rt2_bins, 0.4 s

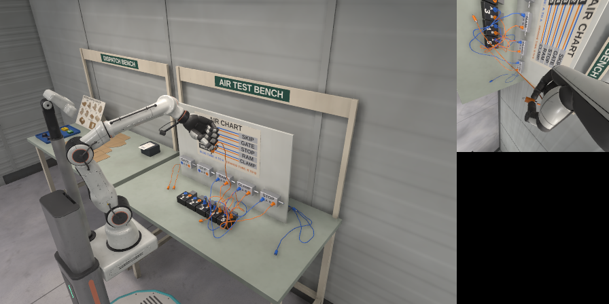R 458 -275 1402, 5 -87 -49, 84 30 -45, 0, tips 25 51 154, 26 79 156, 9 65 88, -15 61 79, -31 59 72. Base. Camera -438 -1215 2063, 64 61 -46, 68 -73 -2

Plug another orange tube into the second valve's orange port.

0 130 78 171 120 88 88 255 128 128 128 128 128 128 128 128 128 128 128 128 128 128 128 128 128 128
